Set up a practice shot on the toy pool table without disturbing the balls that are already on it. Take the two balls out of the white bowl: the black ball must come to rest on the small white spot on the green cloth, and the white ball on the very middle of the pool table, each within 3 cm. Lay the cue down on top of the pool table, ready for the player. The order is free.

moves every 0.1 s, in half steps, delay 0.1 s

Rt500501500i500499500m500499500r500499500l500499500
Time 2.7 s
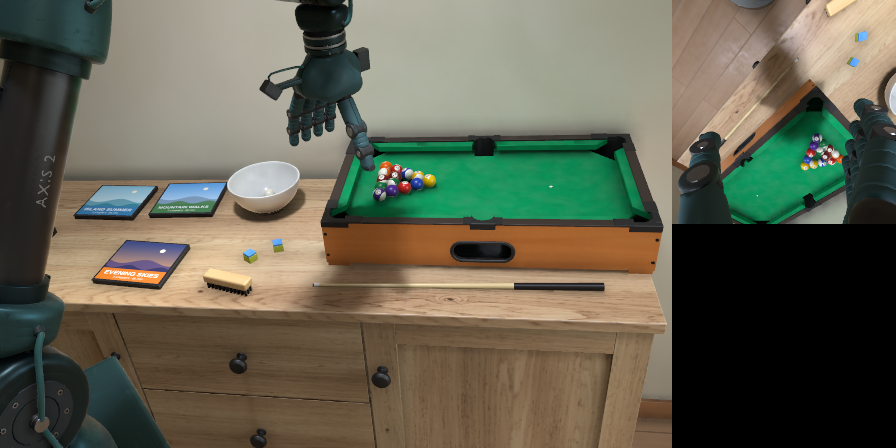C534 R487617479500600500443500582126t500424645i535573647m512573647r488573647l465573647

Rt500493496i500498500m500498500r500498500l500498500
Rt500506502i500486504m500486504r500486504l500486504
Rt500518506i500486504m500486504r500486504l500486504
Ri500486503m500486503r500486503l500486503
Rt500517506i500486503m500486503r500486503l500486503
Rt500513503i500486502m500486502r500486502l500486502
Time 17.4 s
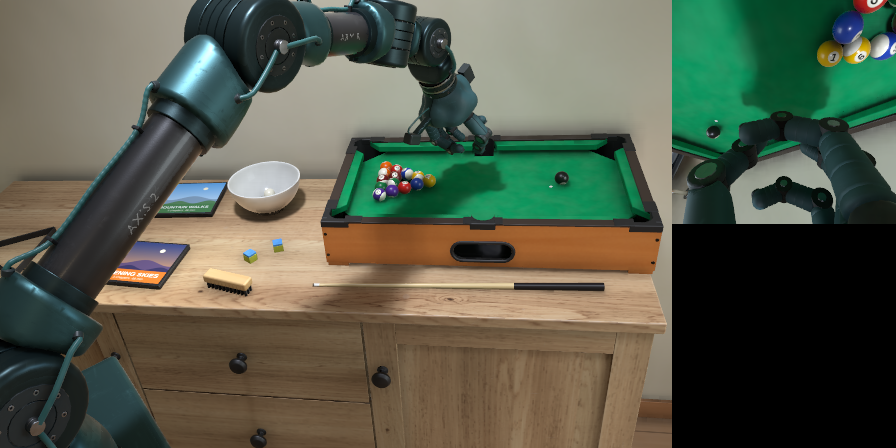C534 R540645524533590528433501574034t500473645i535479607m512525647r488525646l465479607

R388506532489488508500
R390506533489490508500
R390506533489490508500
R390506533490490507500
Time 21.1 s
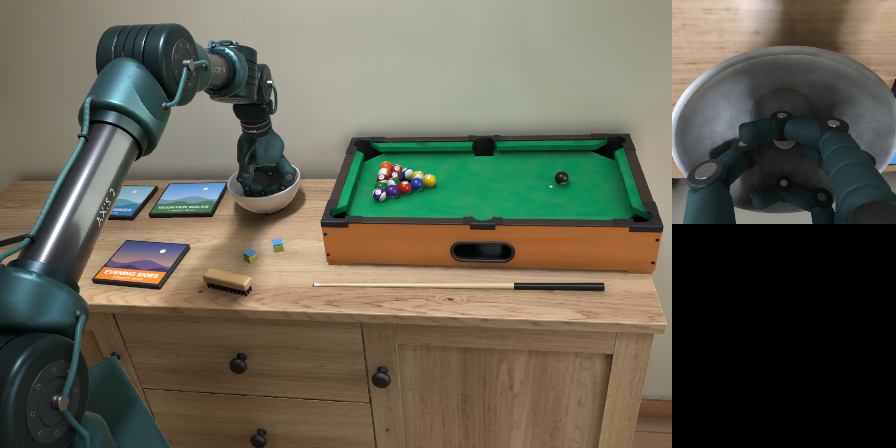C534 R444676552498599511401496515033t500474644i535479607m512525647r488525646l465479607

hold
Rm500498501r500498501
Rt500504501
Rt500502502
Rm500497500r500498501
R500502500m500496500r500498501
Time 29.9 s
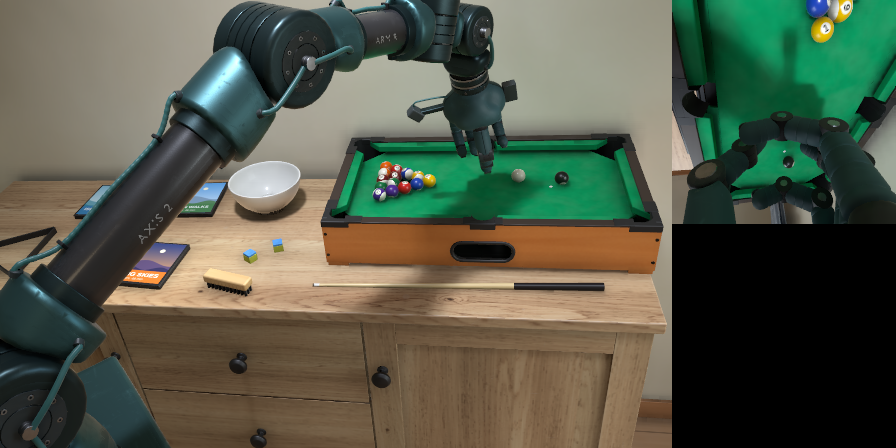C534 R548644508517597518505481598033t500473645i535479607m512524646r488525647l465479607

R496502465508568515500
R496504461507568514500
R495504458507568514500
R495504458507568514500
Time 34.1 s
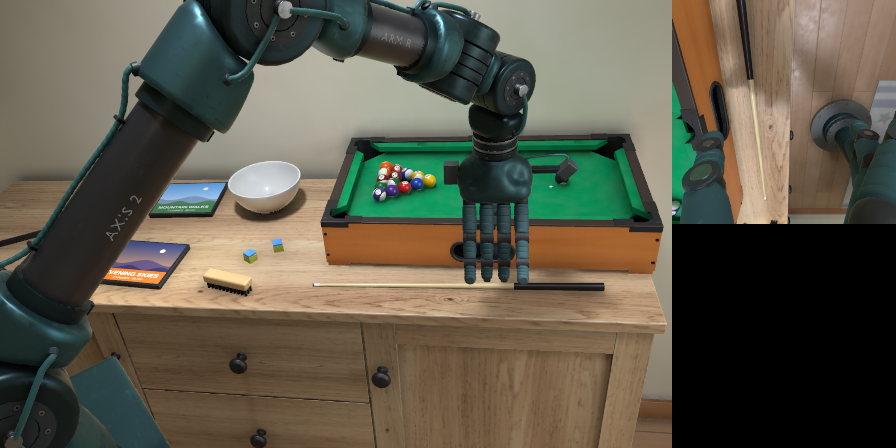C534 R541649452500600500484500401126t500425646i535602630m512574647r488573647l465602630

R500532504t500507499m500492500r500492500
R498560508499500502500t500509499m500491500r500490500
R499584511t500509499m500490500r500491500
R499598513497502501500t500507499m500496500r500496500
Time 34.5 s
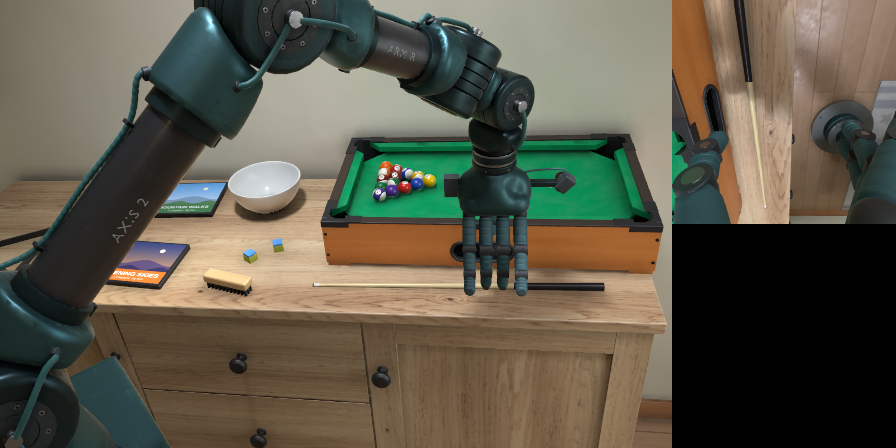C534 R541657453500600499484499401112t500433645i535602630m512564647r488563647l465602630

R499598513t500500499m500497499r500497499
R499582513497500501500t500500499
R499562506t500501500r500499500
R500544504t500501500m500499500r500499500
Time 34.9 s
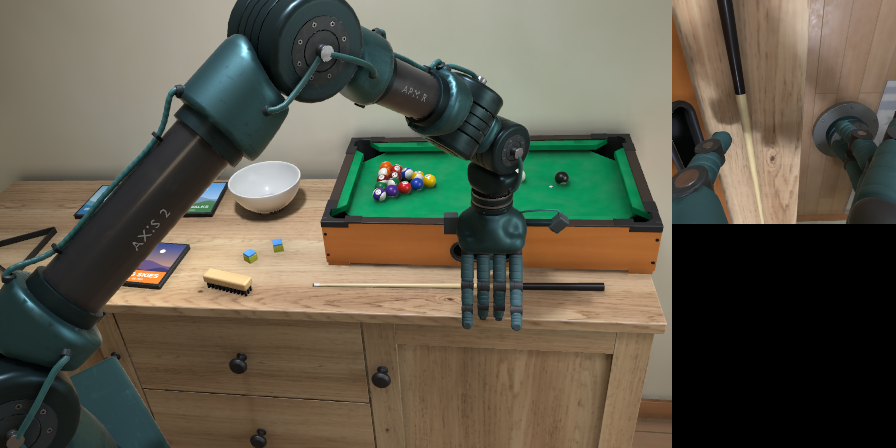C534 R541674455499600498484497401105t500436645i535602630m512559646r488558646l465602630

R500532500t500505501i500499500m500496501r500496501l500499500
R499518497t500502500i500501499m500499500r500501500l500501499
R497508492i500502498r500501500l500502498
R497504488t500502500m500502500
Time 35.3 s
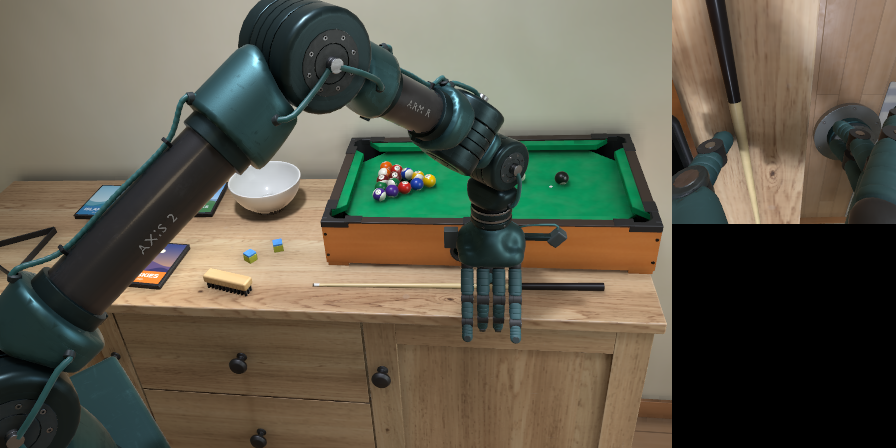C534 R541680455499600498484498401102t500437645i535600632m512557647r488557647l465600632

R498504486t500503500
R498502486t500505500m500501500
R498502486
R497502488t500505500i500503497l500503497
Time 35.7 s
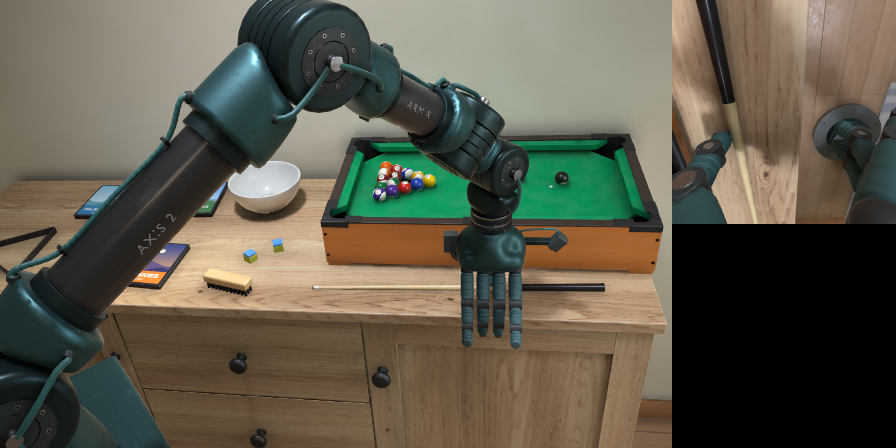C534 R540680453499600499484498401104t500437644i535600631m512559647r488558647l465600631

R497502488t500505500
hold
Rt500504501
R500502504
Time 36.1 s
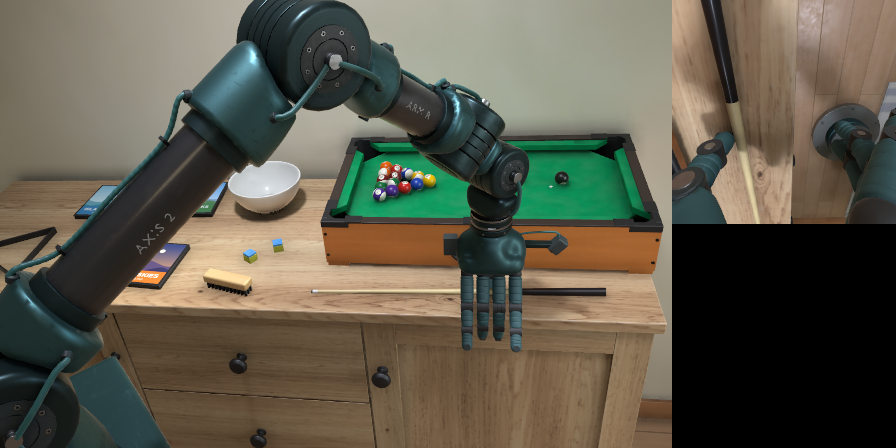C534 R540680452499600498484498401101t500439644i535600631m512559647r488558647l465600631

R502502510
R502492510
R500484504
R499482502t500499500
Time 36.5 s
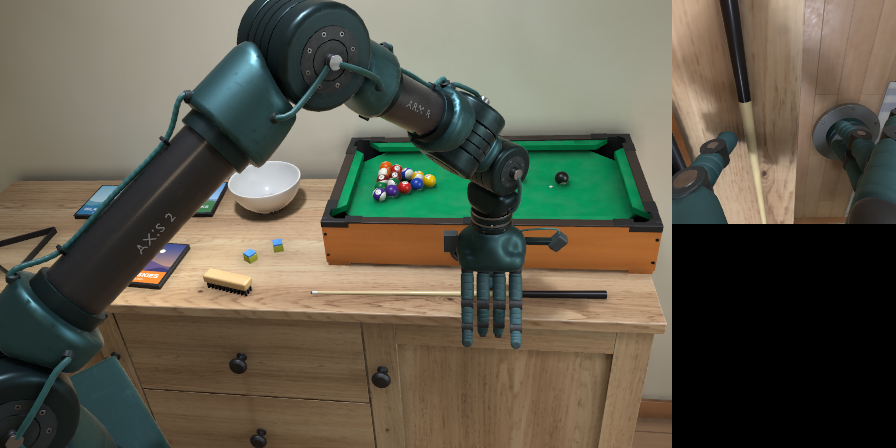C534 R540679453499600498484498401099t500442644i535600631m512559647r488558647l465600631

Rt500497500
hold
hold
hold
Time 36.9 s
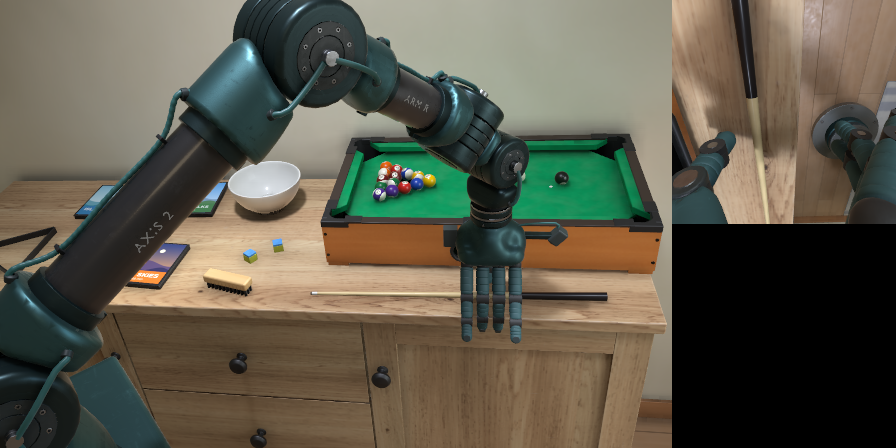C534 R540677453499600498484498401100t500440645i535600631m512559647r488558647l465600631

hold
hold
hold
hold
